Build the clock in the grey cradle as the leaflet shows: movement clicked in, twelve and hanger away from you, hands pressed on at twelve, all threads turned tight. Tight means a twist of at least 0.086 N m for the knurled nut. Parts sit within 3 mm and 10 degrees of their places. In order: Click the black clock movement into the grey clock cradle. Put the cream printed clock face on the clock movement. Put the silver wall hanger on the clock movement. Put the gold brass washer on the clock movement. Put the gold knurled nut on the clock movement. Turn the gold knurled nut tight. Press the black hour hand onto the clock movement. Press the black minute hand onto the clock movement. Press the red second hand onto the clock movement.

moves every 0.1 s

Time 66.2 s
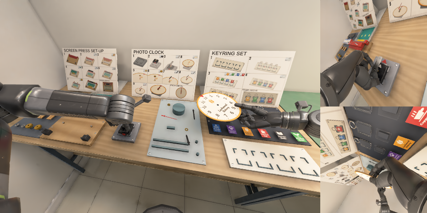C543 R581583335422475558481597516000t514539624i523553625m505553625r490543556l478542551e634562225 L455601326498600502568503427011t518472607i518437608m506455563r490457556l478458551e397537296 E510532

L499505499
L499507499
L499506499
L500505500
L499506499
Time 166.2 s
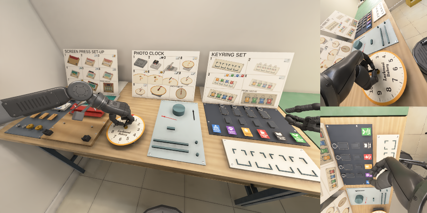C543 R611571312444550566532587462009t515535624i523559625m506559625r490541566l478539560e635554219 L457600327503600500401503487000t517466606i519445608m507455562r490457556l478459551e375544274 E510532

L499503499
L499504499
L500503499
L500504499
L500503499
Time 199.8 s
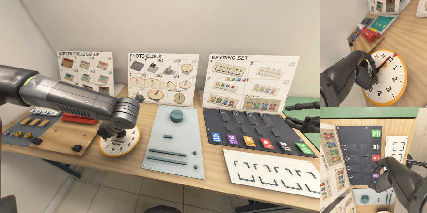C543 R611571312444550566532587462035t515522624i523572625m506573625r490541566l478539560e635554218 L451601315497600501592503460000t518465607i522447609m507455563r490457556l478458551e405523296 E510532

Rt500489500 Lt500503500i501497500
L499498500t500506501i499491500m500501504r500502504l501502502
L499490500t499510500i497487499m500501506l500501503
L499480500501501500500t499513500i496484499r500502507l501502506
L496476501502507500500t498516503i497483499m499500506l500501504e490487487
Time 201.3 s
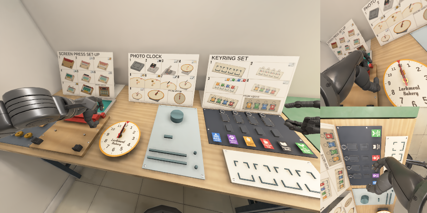C543 R611572313444550566532587462051t515514624i523580625m506580625r490541566l478539560e636554219 L434581326505599516501516401033t515486610i515420610m507457574r490459566l479461560e366549254 E510532

L479485512506540501500
L479484513506540500500
L479485513506539500500e499516486
L480486512506536500500e500508496
L482487511506532500500
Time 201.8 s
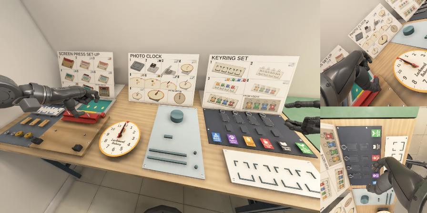C543 R611572313444550566532587462051t515514624i523580625m506580625r490541566l478539560e636554219 L424575332516597518443524422033t515486610i515420610m507457574r490459566l479461560e363560243 E510532

L488490507504522500500
hold
L499499500501503500500
hold
hold
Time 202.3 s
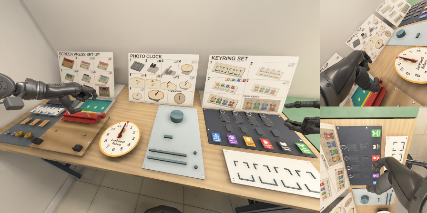C543 R611572313444550566533587462051t515514624i523580625m506580625r490541566l478539560e636554219 L422573334519596519432526431033t515486610i515420610m507457574r490459566l479461560e363559244 E510532

L500499499
hold
hold
hold
R501499499 L501499500
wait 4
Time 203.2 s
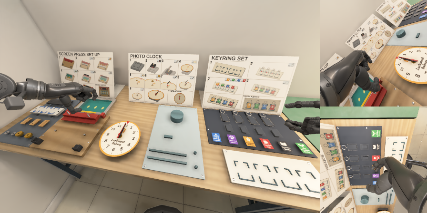C543 R611572313444550566533587462051t515514624i523580625m506580625r490541566l478539560e636554219 L422573334519597519432526431033t515486610i515420610m507457574r490459566l479461560e363559245 E510532

L500499499
hold
hold
hold
hold
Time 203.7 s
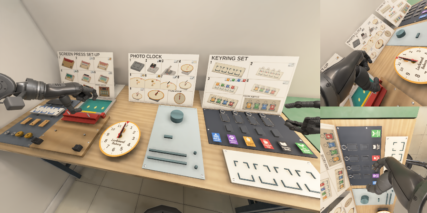C543 R611572313444550566533587462051t515514624i523580625m506580625r490541566l478539560e636554219 L422573334519597519432526431033t515486610i515420610m507457574r490459566l479461560e363559245 E510532

done
